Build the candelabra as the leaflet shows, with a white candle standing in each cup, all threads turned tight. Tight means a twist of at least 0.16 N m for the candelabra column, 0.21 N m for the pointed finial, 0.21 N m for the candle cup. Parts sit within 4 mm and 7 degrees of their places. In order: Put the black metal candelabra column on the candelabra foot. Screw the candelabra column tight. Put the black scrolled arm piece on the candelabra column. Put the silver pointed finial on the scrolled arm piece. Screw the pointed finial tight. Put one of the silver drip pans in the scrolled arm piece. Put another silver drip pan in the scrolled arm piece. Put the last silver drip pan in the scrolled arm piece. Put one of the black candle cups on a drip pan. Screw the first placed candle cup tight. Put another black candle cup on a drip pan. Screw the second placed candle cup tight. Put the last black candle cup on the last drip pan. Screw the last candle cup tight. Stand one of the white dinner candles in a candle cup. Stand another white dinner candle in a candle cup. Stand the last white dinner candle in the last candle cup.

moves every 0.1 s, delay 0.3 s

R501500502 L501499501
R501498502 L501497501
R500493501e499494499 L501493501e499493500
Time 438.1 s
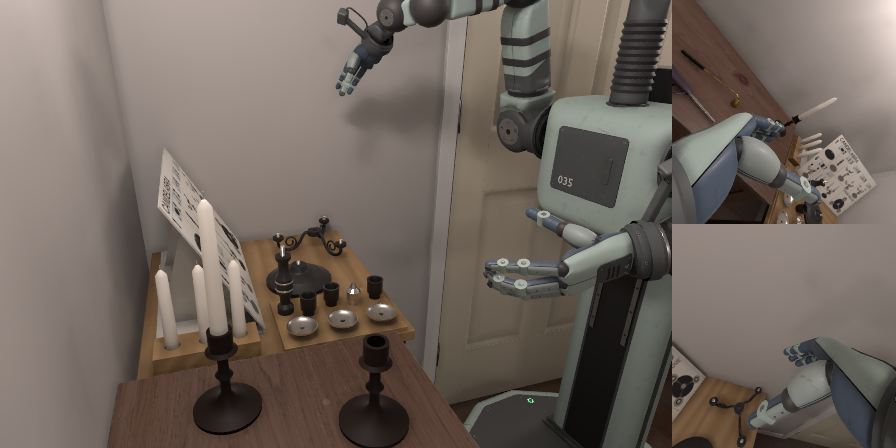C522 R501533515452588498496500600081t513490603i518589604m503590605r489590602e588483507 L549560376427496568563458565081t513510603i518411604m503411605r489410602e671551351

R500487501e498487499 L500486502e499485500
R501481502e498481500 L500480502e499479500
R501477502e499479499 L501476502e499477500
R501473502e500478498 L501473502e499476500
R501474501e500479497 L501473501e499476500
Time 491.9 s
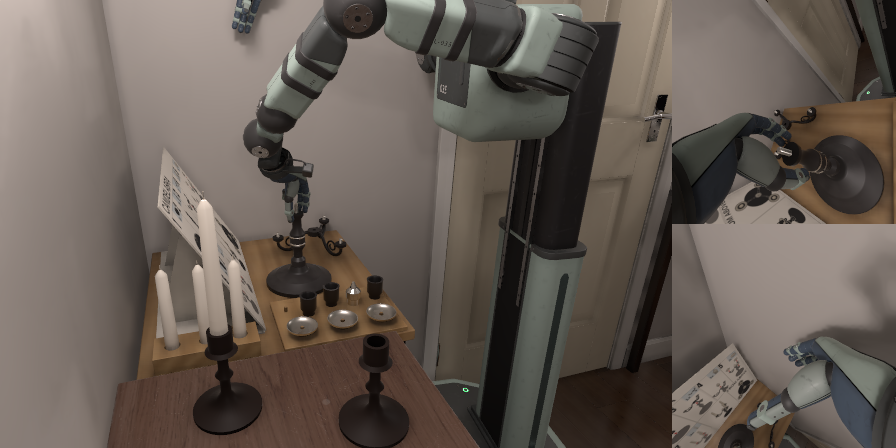C522 R449498517476589461463529589081t513490603i518589604m503590605r489590602e540441532 L477591482500600501467501406044t513489604i520433606m505432606r492466555e506494425

L502477519500492497500
L503488533500488494500
L504499542500485493500
L504507545501484493500
L503512543501484493500
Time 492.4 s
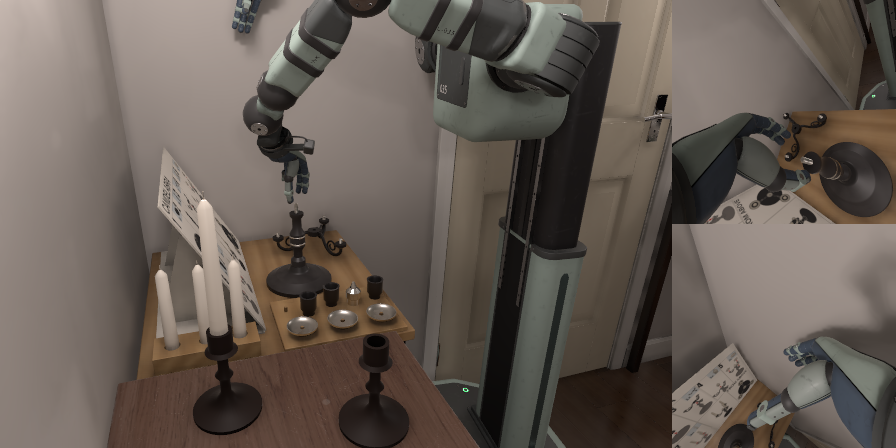C522 R449498517476589461463529589081t513490603i518589604m503590605r489590602e540441532 L477580487503600501474502403049t513492604i520430606m505430605r492466556e508488426

L504517541501484493500
L504523537500483493500
L503528534500484493500
L502534528500484493500
L502538523501484493500
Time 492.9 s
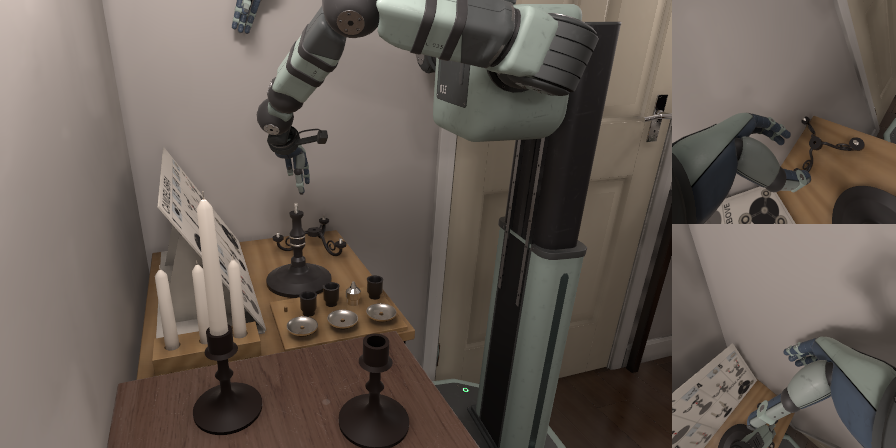C522 R449498517476589461463529589081t513490603i518589604m503590605r489590602e540441532 L480586510516599505503505400050t513492604i520430606m505429605r492466556e505498437

L502540516501484494500e500541511
L502540510500485494500e502542507
L502534505500488495500e504534504
L502525502500491496500
L501514501500494498500
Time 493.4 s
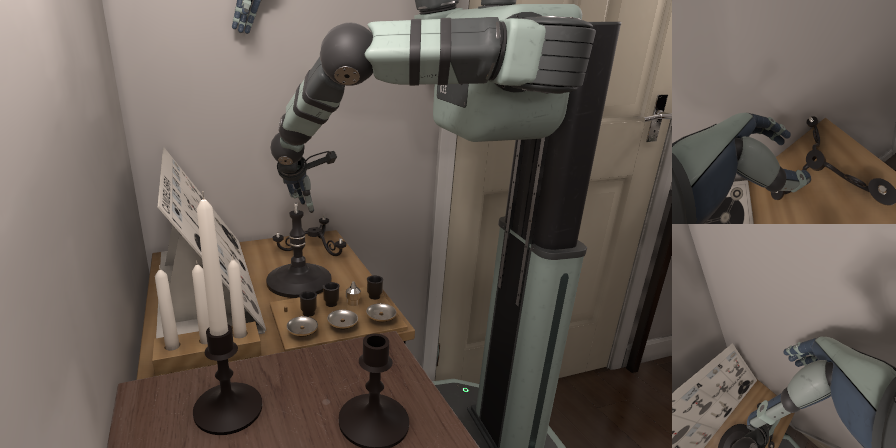C522 R449498517476589461463529589081t513490603i518589604m503590605r489590602e540441532 L481604523527596512532502405050t513492604i520430606m505429605r492466556e504518445

hold
hold
L501499499
hold
hold
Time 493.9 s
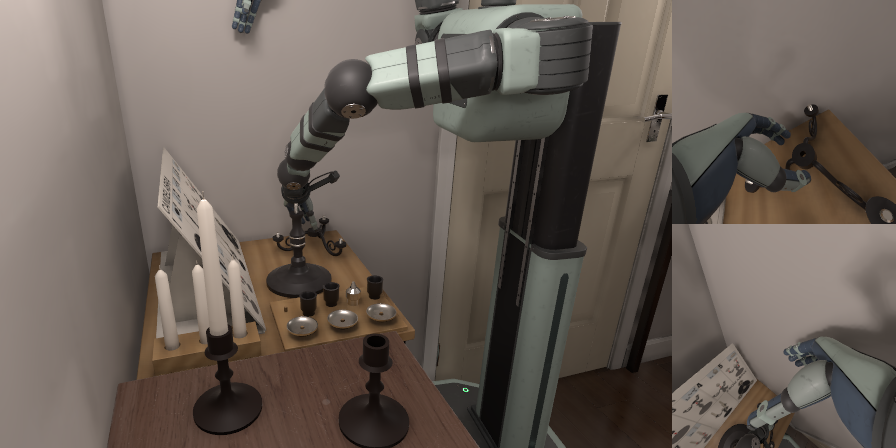C522 R449498517476589461463529589081t513490603i518589604m503590605r489590602e540441532 L481614524530594515543500410050t513492604i520430606m505429605r492466556e505525446

hold
L502500500
L502502501
L503503501
L504504501501500501500
L504504501
L503504501
L503504501
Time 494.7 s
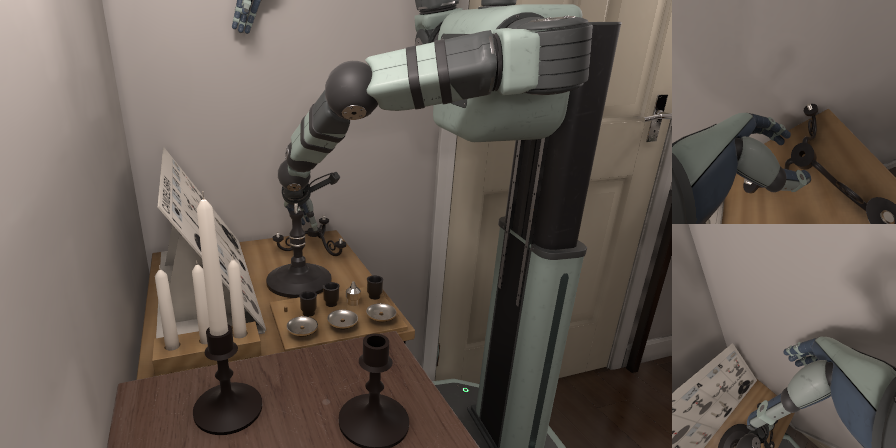C522 R449498517476589461463529589081t513490603i518589604m503590605r489590602e540441532 L482615525530594515543500410050t513492604i520430606m505429605r492466556e506526447

L503504501
L503504500
L502504500t500499500m500501500
L502504500t500495500i500503500m500504500
L503504500t500494500i500504500m500505500
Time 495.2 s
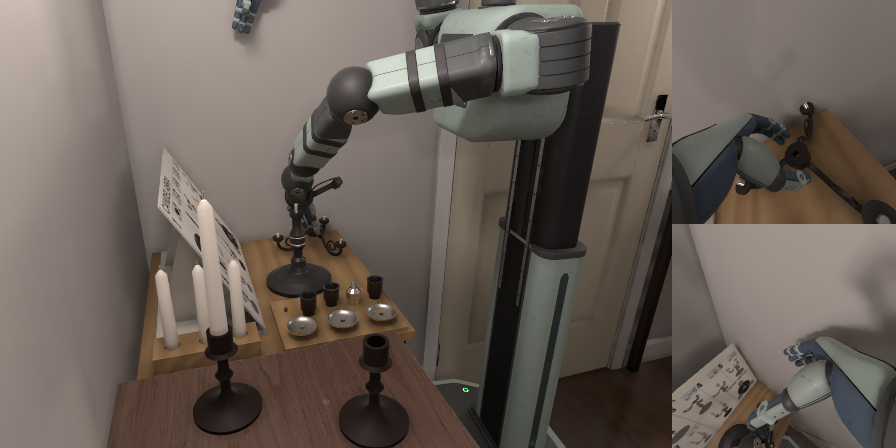C522 R449498517476589461463529589081t513490603i518589604m503590605r489590602e540441532 L483618526529594516543501410050t513492604i520430606m505429605r492466556e506528447

L503503499i500504500m500505500
Lt500496500i500505500m500505500
Lt500496500i500505500m500506500
Lt500496500i500506500m500505500
Lt500496500i500506500m500506500
